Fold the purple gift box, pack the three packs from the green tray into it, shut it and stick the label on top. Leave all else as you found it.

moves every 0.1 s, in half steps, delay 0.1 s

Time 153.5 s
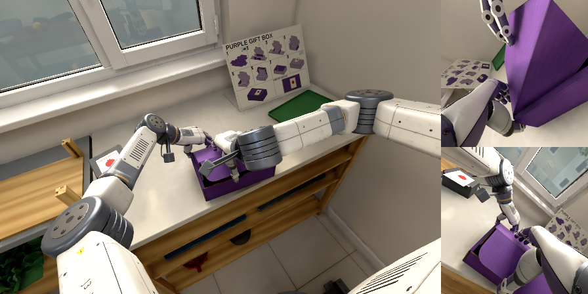C546 R492615340492598517458481589096t516486622i521604624m504604626r487602622l472601604e580584347 L468639372507598519408513463051t515486625i520420626m504421625r488420622l472418609e438581278

R495524518529500514500
R495522518527500512500
R495516516525500513500t500507502e506504500 Li502499500
R497510514523500511500
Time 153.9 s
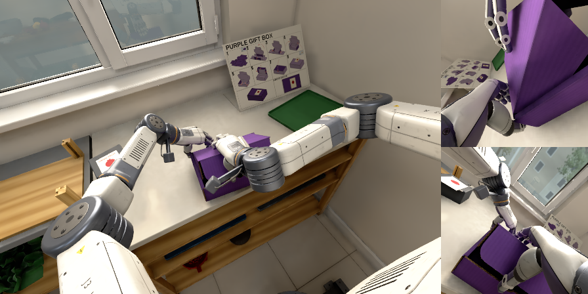C546 R491619343484593534460462584096t515489623i521604624m504604626r487602622l472601604e582587346 L468639372507598519408513463050t515486625i521422625m504421625r488420622l472418609e438581278

R498504508519500509500 Lt500499499
R500502504
Rt500509502i500495502m500494500r500495500l500496502
Lt500501500
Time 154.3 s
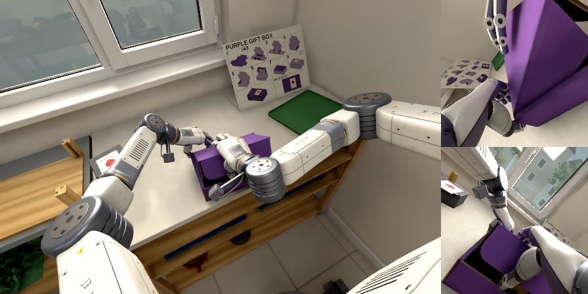C546 R490620345480588543462453580096t515491624i521603624m504604626r487602622l472601604e582587346 L468639372507598519408513463049t515485624i521421625m504421625r488420622l472418609e438581278

Li501499501
hold
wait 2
Rt500506501i500498501m500498500r500498500l500498501
Rt500507501
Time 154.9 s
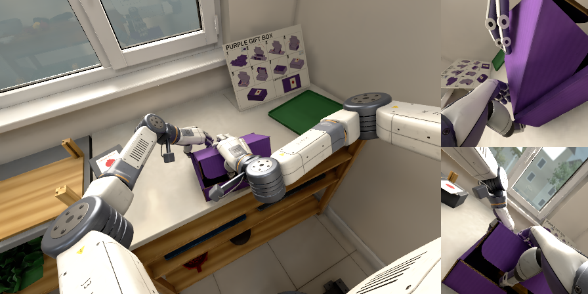C546 R490620345480588543462453580087t515496625i521599626m504599626r487597622l472598606e582587346 L468639372507598519408514463051t515486624i521420626m504421625r488420622l472418609e438581277

Rt500509501i500497501
Rt500509501i500497500m500499500 Li501500499
Rt500508501i500497500m500499500
Rt500508501i500496500m500498500r500499500
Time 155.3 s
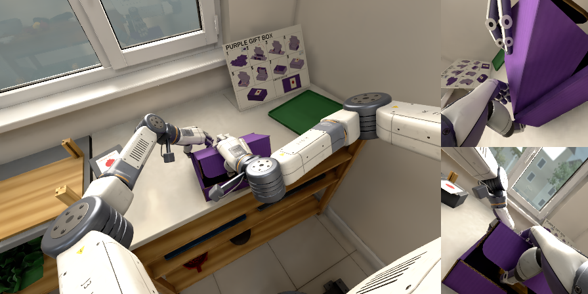C546 R490620345480588543462452579080t515502626i521596627m504597625r487595622l472596607e582587346 L468639372507598519408513463050t515486624i521421625m504421625r488420622l472418609e438581277

Rt500509500i500495500m500497500r500498500l500499500
hold
Ri500494501m500497500
Rt501507500i500492501m500496500r500498500l500499501 Li500500501
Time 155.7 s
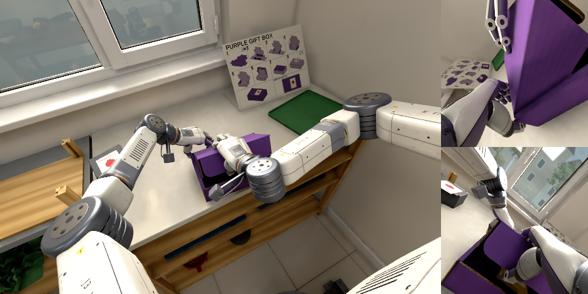C546 R490620345480588543462452579074t515506626i521595626m504595625r487594621l472594607e582587346 L468639372507598519408513463050t515486624i522421625m504421625r488420622l472418609e438581277

Ri500491501m500495500r500497500l500498501
hold
Rt500507500r500498500l500498501
Rt500506500i499493500
Rt500505500i499495500m500497500 Li499500499
Rt500503500i500497500m500498500
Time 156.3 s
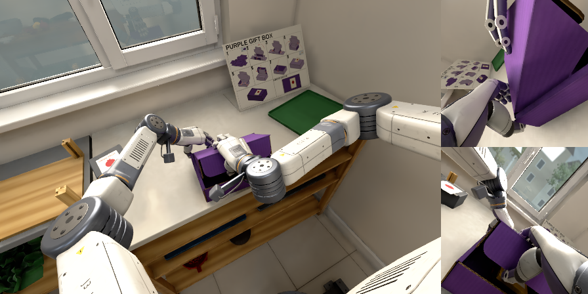C546 R490620345479588544463452579072t515506625i521594626m504593625r487591621l472592608e582587346 L468639372507598519408514464050t515486624i521421626m504421625r488420622l472418609e438581277

Rt500501500i500499500m500499500r500500501
Rt500498500i500502501m500502500r500502500l500502499
Ri500502501m500502500r500502500l500503499
hold
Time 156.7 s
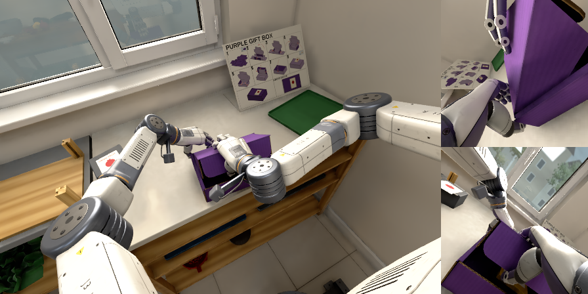C546 R490620345480588543462452579077t515504625i521597626m504595625r487592622l472592608e582587346 L468639372507598519408513464050t515486624i520421625m504421625r488420622l472418609e438581277

Rr500501500 Li501500500
R498504504496500498500
R497508512486500493500
R493514518475500487500t501502501
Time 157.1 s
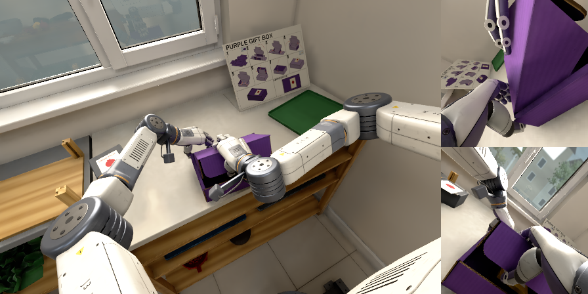C546 R490620345480589542462454580079t515502625i521597627m504596625r487594622l472595607e582587346 L468639372507598519408513464050t515486624i521421625m504421625r488420622l472418609e438581277

R493516522471498486500 Li500500501
R493518518471498486500t500505501i500498500
R495518514471500488500t499499500i500501500m500499501l500503499e500490504
R496520508471500488500t498503500i500498500m500497500l500501500
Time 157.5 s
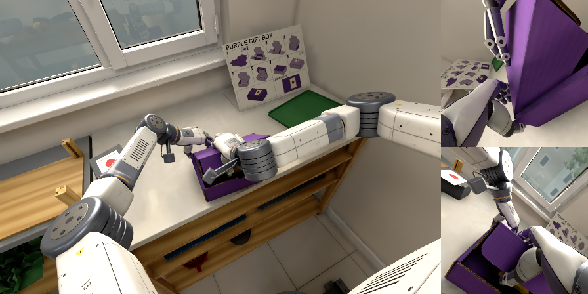C546 R489622348488596526458471586087t516499625i521601625m504599625r487596621l472595607e583587347 L468639372507598519408513464051t515486624i521420626m504421625r488420622l472418609e438581277

R498522504475500487500t499509501i500493502m501494501 Li501500500
R500522500479500489500t499514501
R500518498484500493500t499509501i500496501m500496501r500499500
R502516496488500495500t500506501r500499500
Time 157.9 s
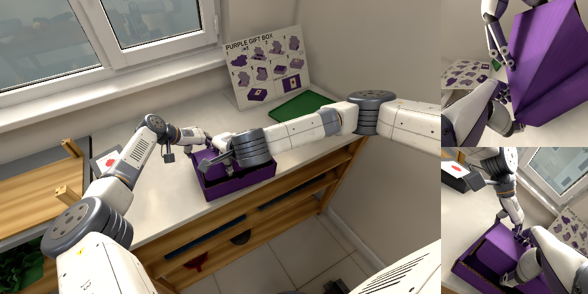C546 R489624348493599515457484589086t515498625i521600626m504599625r487594622l472595607e582585347 L468639372507598519408513464051t515486624i521420626m504421625r488420622l472418609e438581277

R504518492490500495500
R505518488490500495500 Li500500499
R507520484488500493500m501494501
R507520482486500493500
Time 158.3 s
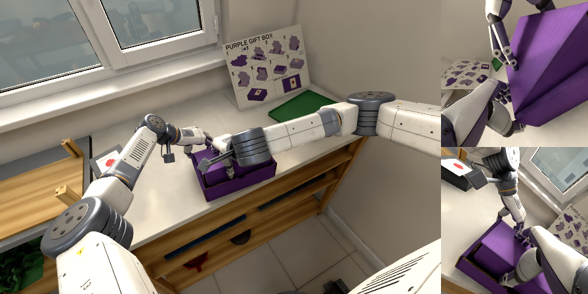C546 R490625347494599511457487589089t516498625i521602625m503602624r487595621l472595607e582586347 L468639372507598519408513464051t515486624i521420626m504421625r488420622l472418609e438581277

R507522482486498493500t500509501i500494502
R505522482484498493500t500510501i500493502
R505522486486500493500t500510501i500493502m500489501r500499500
R503518488488500493500m500490502
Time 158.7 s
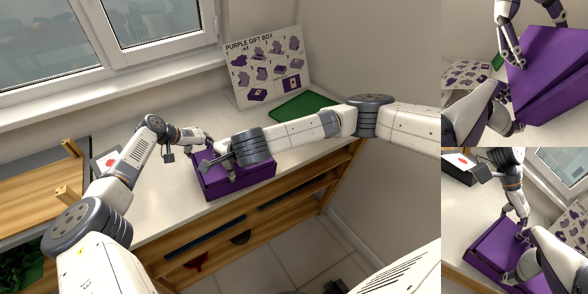C546 R491627343497600504457495590086t516501625i521601626m504604624r487594622l472595607e582587346 L468639372507598519408513464050t515486624i521421625m504421625r488420622l472418609e438581277

R504512492t499499500i500498500m500494501r500504501l500503499
R502498496t499488499i500504499m500501501r500508500l500507497
R502480498t499484498i500507498m500504501r500509500l500508496
R504462502496496498500r500508499
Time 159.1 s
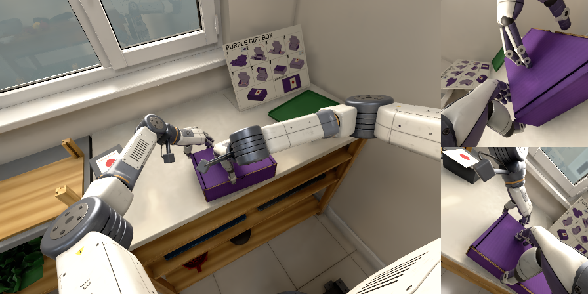C546 R491628342499600501457499590085t515501626i521599626m504602625r487597622l472598606e582587346 L468639372507598519408513464051t515486624i521420625m504421625r488420622l472418609e438581277

R510452507498484498500t500494498r500505500e517468517
R521458515498474498500e537464522
R529472524498466496500
R538484530496462496500
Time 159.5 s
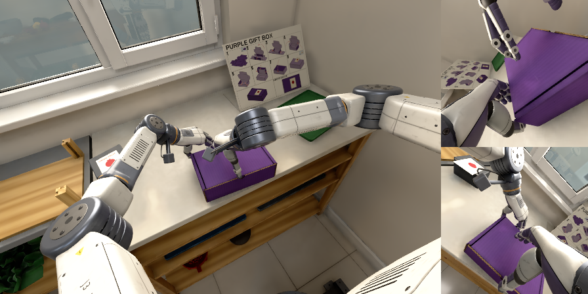C546 R493620343501600500448501586096t515489623i521604625m504605626r487606622l472604603e585582349 L468639372507598519408513464051t515486624i521420625m504421625r488420622l472418609e438581277

R540492534496460496500
R540496532496460496500
R540498532498460496500
R542498532498462496500
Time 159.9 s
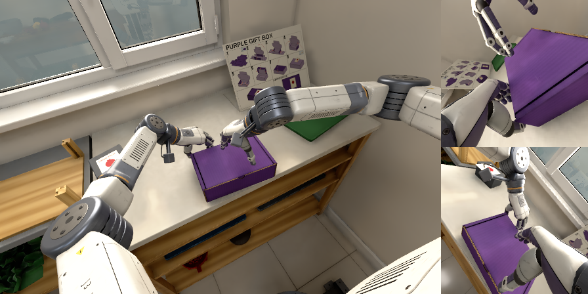C546 R502618350504600498425505566096t515489623i521604625m504605626r487606622l472604603e598579351 L468639372507598519408513464051t515486624i521420625m504421625r488420622l472418609e438581277

R542498534498462496500
R540496534496460496500
R540496534496460496500
R540496534498460496500
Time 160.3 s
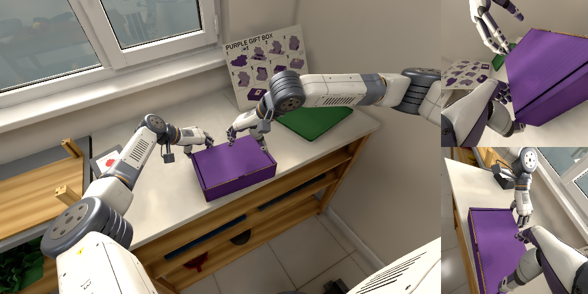C546 R510617356508600497411508544096t515489623i521604625m504605626r487606622l472604603e610576351 L468639372507598519408513464051t515486624i521420625m504421625r488420622l472418609e438581277

R540498532498462496500e538480498
R542496532498460496500
R542496532498460496500
R542498532498460496500
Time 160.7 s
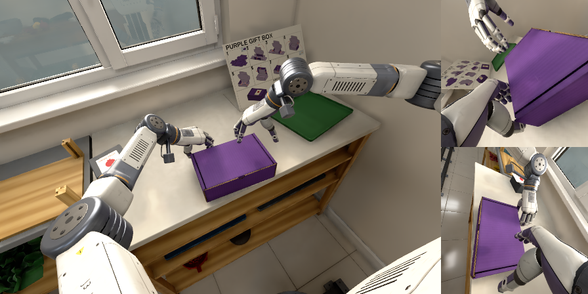C546 R519616362511599498402511518096t515489623i521604625m504605626r487606622l472604603e618572351 L468639372507598519408513464051t515486624i521420625m504421625r488420622l472418609e438581277

R540498534498462496500
R540496534498462496500
R540496532498460496500
R540496532498460496500
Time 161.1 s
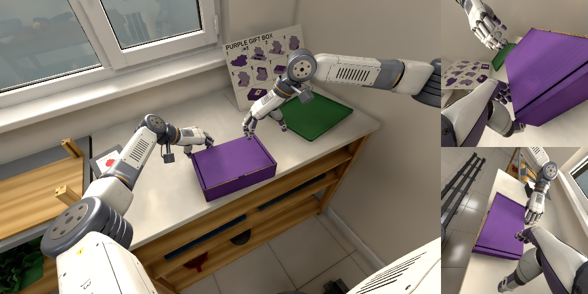C546 R527616369514599500401513492096t515489623i521604625m504605626r487606622l472604603e621571350 L468639372507598519408513464051t515486624i521420625m504421625r488420622l472418609e438581277

R540496532498460496500
R536498528498466496500
R521498515498480498500
hold
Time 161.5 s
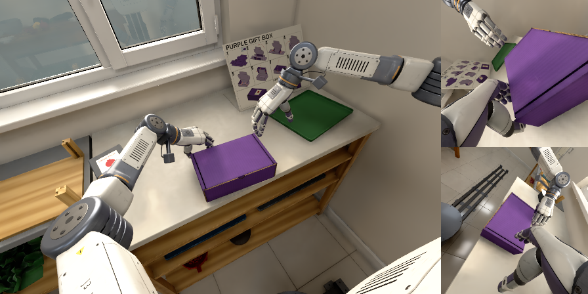C546 R534615374515599502406515470096t515489623i521604625m504605626r487606622l472604603e621571350 L468639372507598519408513464051t515486624i521420625m504421625r488420622l472418609e438581277

hold
hold
L496472502500490498500t500490500i500509500m500509500r500510500l500509500
L494446504498482498500t500495500i500502500m500501500r500506500l500505500
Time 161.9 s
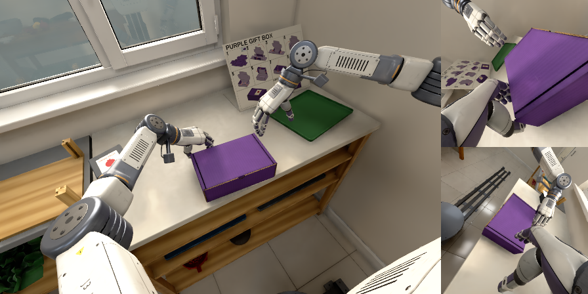C546 R535615375515599502407515467096t515489623i521604625m504605626r487606622l472604603e621571350 L468639372507598519408513463050t515486624i521421625m504421625r488420622l472418609e438581277

L490428507498472496500t501482497i500508499m500504499r500505500l500505500e467460480
L490428505498466496500t500497500i500504500m500504500r500505500l500504500
L486430501496462494500t500498501i500504501m500504501
L482434493496462494500t499502501i500503501m500503501l500504500
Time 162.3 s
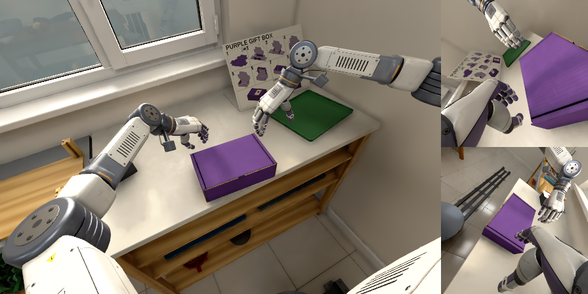C546 R535615375516599502407515467096t515489623i521604625m504605626r487606622l472604603e621571350 L466626373505598519417515446031t516474623i521429625m504428625r488429622l472426609e433575274

L471444482496462494500t500498500i500501500
L462452468496460494500t501482495i500509497m500505498
L458466458496460494500t500501500i500501500m500501500e459462440
L455478450496462494500t501493498i500505499m500503499e460464434
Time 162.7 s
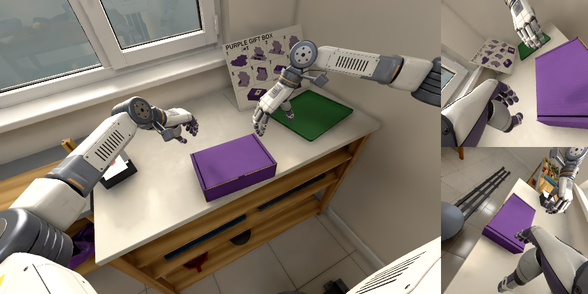C546 R535615375515599501407515467096t515489623i521604625m504605626r487606622l472604603e621571350 L460615368504598517435516425019t516467622i521434624m504431624r488431622l473429609e425567266

L453484449496462496500t499509502i500497501m500500501
L453488449496462496500i500498501
L453488451496462494500
L453488449496462494500
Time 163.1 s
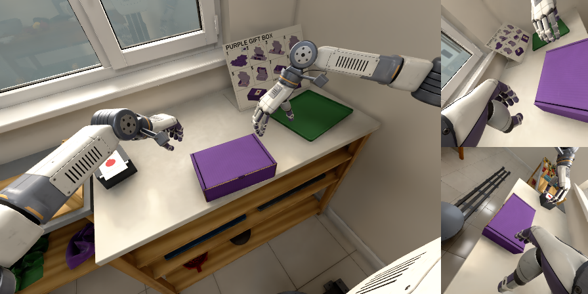C546 R535615375516599501407515467096t515489623i521604625m504605626r487606622l472604603e621571350 L451612358503599515457515411026t515473624i521432625m504432625r488431622l473429609e418561253

L453488449496462494500
L453488451498462496500
L456498458510466499500
L456508466522470505500
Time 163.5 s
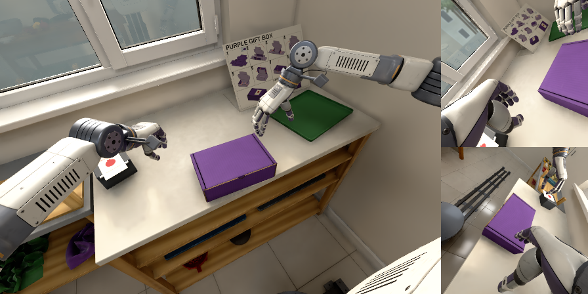C546 R535615375515599502407515467096t515489623i521604625m504605626r487606622l472604603e621571350 L441609349502599515482515403028t515474624i521432626m504432625r488431622l473429609e414558241

L458514472529474508500
L458514474531474510500
L458514474533474510500
L458516474533474508500
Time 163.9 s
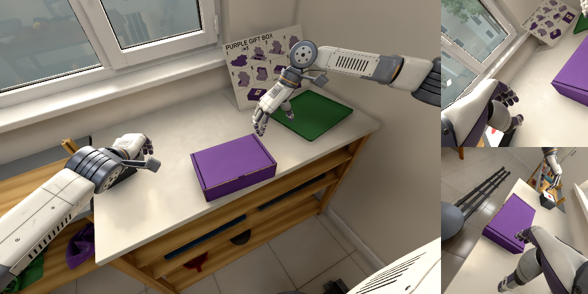C546 R535615375515599502407515467096t515489623i521604625m504605626r487606622l472604603e621571350 L433612344492594533499533406028t515474624i521432626m504432625r488431622l473429609e412561228

L459514476533474508500
L457516476533474510500
L457516476533474510500
L459516476533474510500
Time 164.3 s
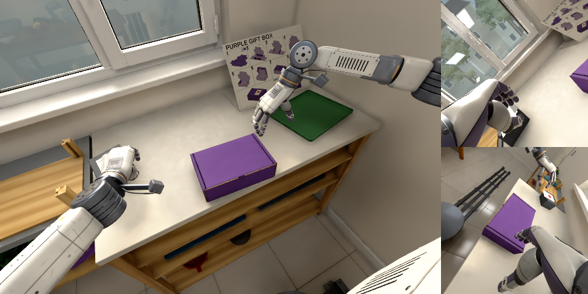C546 R535615375515599502407515467096t515489623i521604625m504605626r487606622l472604603e621571350 L424614340480584550512553416028t515474624i521432626m504432625r488431622l473429609e413570217

L459516478533474510500e513536477
L459518480533474510500
L461524486533474510500
L465532490533474510500
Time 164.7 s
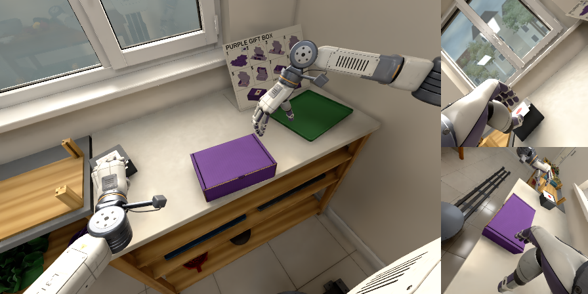C546 R535615375515599502407515467096t515489623i521604625m504605626r487606622l472604603e621570350 L415617336465570563522571433028t515474624i521432626m504432625r488431622l473429609e416577212

L474540499533474510500
L480546505533472510500
L487550513533472510500
L489546515531474508500
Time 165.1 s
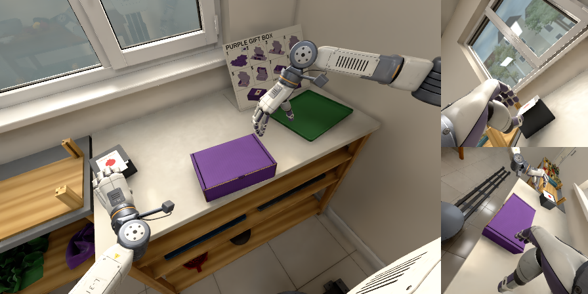C546 R535615375516599502407515467096t515489623i521604625m504605626r487606622l472604603e621570350 L410623336452555568527583452028t515474624i521432626m504432625r488431622l473429609e420590215

L495532510520484507500
hold
hold
hold
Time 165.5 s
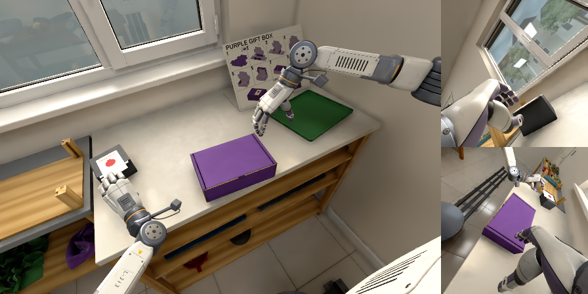C546 R535615375516599502407515467096t515489623i521604625m504605626r487606622l472604603e621570350 L408629338441542569528591468028t515474624i521432626m504432625r488431622l473429609e426601221

hold
L487502517e497496514
L474504532
L464504540
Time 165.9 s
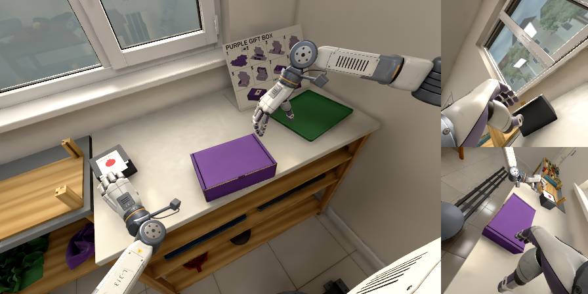C546 R535615375516599502407515467096t515489623i521604625m504605626r487606622l472604603e621570350 L407629338441542569528591468028t515474624i521432626m504432625r488431622l473429609e426601222

L466506538t500496500i500505500m500505500r500505500l500505500
L472502534
R500500500 L477500525
L487498515t501497499i500503499m500501499
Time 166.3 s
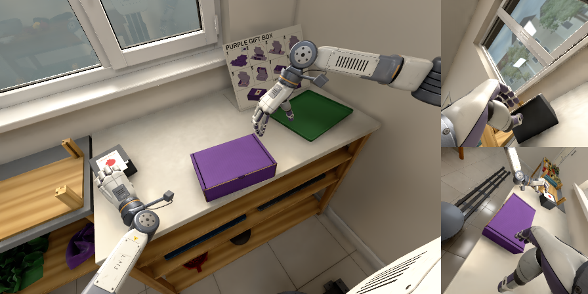C546 R535615375516599502407515467096t515489623i521604625m504605626r487606622l472604603e621570350 L400630347441542569528591468021t515471624i521436626m504436625r488436622l473433610e427602228

Lt500499500i500501500m500501500
Lt501497499i500503499
Lt500499501i500504500m500504500r500505500l500505500
Lt500498501i500505500m500505500l500506500
Lt500498501m500505500r500505500l500506500
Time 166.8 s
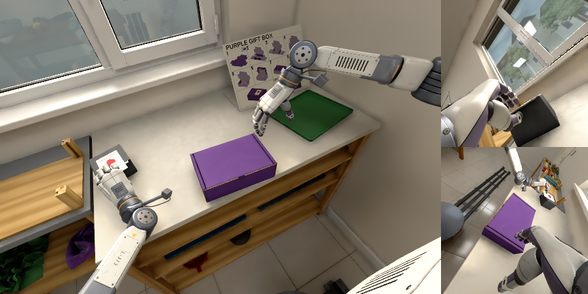C546 R535615375516599502407515467096t515489623i521604625m504605626r487606622l472604603e621570350 L399630348441542569528591468015t515468623i521439625m504438625r488437622l473435610e427602230

Lt500496500i500504500m500505500r500505500l500506500
Lt500495500i500505500m500505500r500505500l500506500
Lt500495500i500505500m500505500r500506500l500506500
Lt500495500i500505500m500505500r500505500
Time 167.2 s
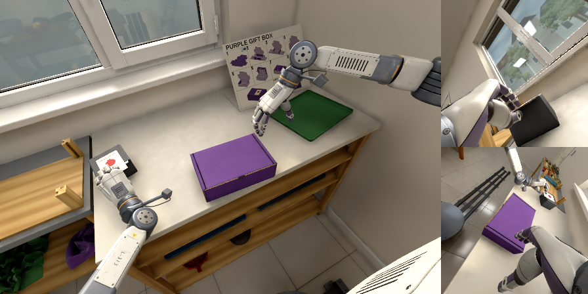C546 R535615375516599502407515467096t515489623i521604625m504605626r487606622l472604603e621570350 L399630348441542569528591468006t515465624i521444625m504444625r487444622l472443610e427602230

Lt500495500i500503500m500504500
Lt500498500i500501500m500501500r500503500l500502500
Lt500494498i499504499m501502499r500505500l500504500
Lt501488495i499506497m501503497r500503499
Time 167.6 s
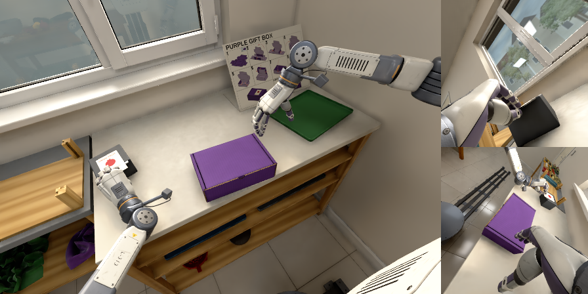C546 R535615375516599502407515467096t515489623i521604625m504605626r487606622l472604603e621570350 L399630348441542569527591468000t515462625i521447626m504447626r487448622l473447610e427602230

Lt501485494i499509496m501505497r501504498
Lr501505498
Lr501504498l500501500
L500494500
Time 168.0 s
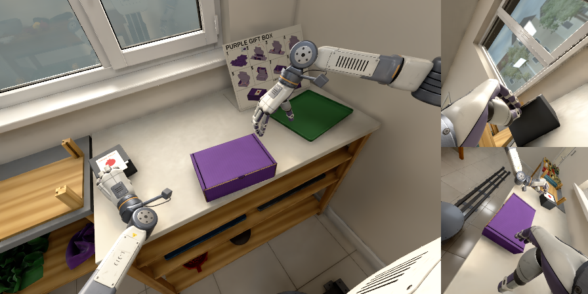C546 R535615375516599502407515467096t515489623i521604625m504605626r487606622l472604603e621570350 L399630348441542569527591468000t515461624i521448625m504447625r487449622l473450610e427602230

L500482500
L502464500
L504448496
L508434492e479470483
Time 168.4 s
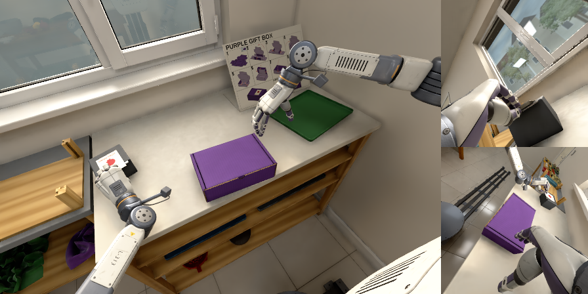C546 R534615375516599501407515467096t515489623i521604625m504605626r487606622l472604603e621571350 L399627348441542569527591468000t515460624i521449625m505448625r488452621l473451610e426601229

L509426489e477464479
L521426483500502500500
L543428474502506500500
L569444472504510502500
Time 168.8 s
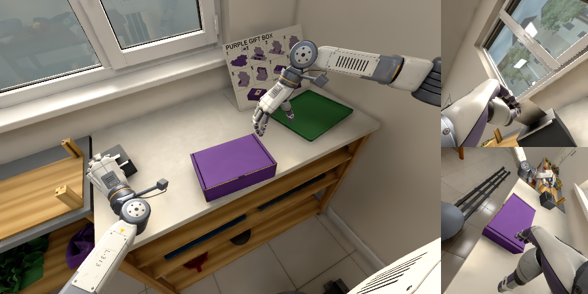C546 R535615375516599502407515467096t515489623i521604625m504605626r487606622l472604603e621571350 L402613346441542569528591468000t515459623i521448625m505448625r488453620l473451610e422595225

L591470481504510502500
L606492490502510502500
L610502498502510502500e513524511
L608506498504512502500e515526517
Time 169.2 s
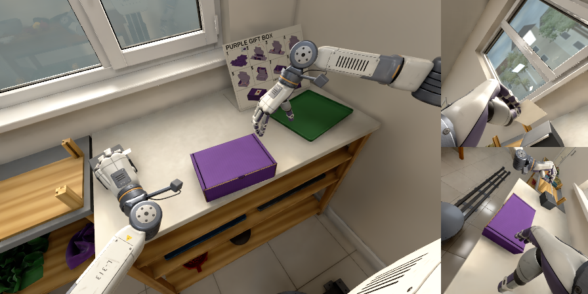C546 R535615375516599502407515467096t515489623i521604625m504605626r487606622l472604603e621571350 L418606341446541574525591468000t515459623i521448625m505448625r488453620l473451610e422594221

L608506498504512502500e517530519
L610506498504510502500e523536521
L610504498502510502500e527538524
L608504498502510502500e530540526
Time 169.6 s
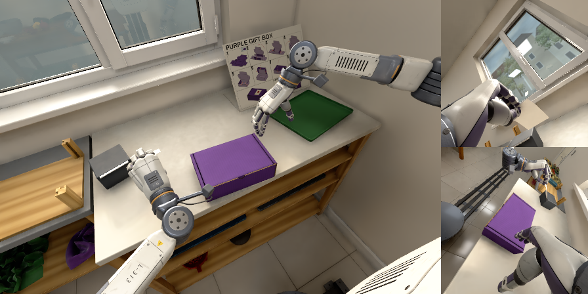C546 R535615375516599502407515467096t515489623i521604625m504605626r487606622l472604603e621571350 L440607341451538578521592468000t515459623i521448625m505448625r488453620l473451610e425600224

L608506498502512502500e532542526
L608504498504510502500t502489496e536542530
L608506496504510502500e540542532
L610506498504510502500e546542533
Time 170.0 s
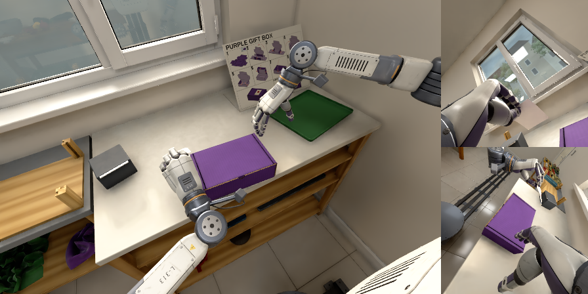C546 R535615375516599502407515467096t515489623i521604625m504605626r487606622l472604603e621571350 L459607340455536582518593468000t515459623i521448625m505448625r488453620l473451610e432608230

L610508504502512502500e550542537
L607508514502512502500e554540541
L603514522504512502500e557538547
L604516530504510502500e563536552
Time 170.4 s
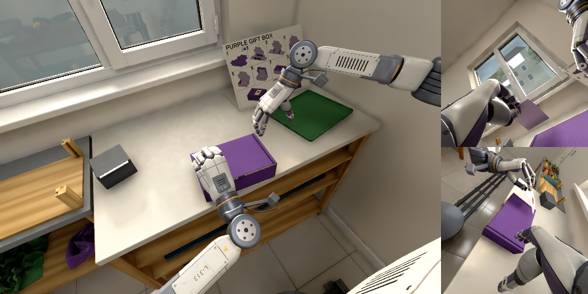C546 R535615375516599502407515467096t515489623i521604625m504605626r487606622l472604603e621571350 L483609341461534586514594469000t515459623i521448625m505448625r488453620l473451610e442617237

L602518534502510502500e565530552
L580514529502508502500e552520541
L543508516
hold
